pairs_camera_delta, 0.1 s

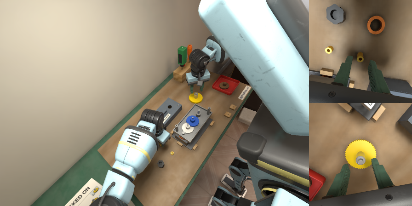R 240 -75 798, 17 61 77, -98 21 5, 44. L 27 187 679, 17 61 78, -73 -45 51, 32. Base. Camera 706, -17 -61 -78

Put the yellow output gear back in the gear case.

R: position x=+0 y=+0 z=+0 | L: position x=+1 y=+1 z=+1 rotation rx=+0.0 ry=-0.1 rz=+0.0 | base forward=+0 left=+0 turn_left=+0.0
